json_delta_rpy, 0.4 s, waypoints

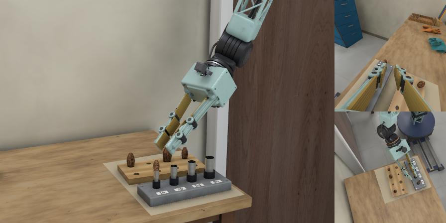R 809 -471 908, 73 23 -64, 31 -95 1, 28. Camera 1323 561 1311, -43 -86 -27, -90 44 1

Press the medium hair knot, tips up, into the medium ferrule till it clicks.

{"arm": {"position": {"x": -73.1, "y": -57.8, "z": 0.7}, "rotation": {"roll": 0.2, "pitch": 0.5, "yaw": -8.5}}}
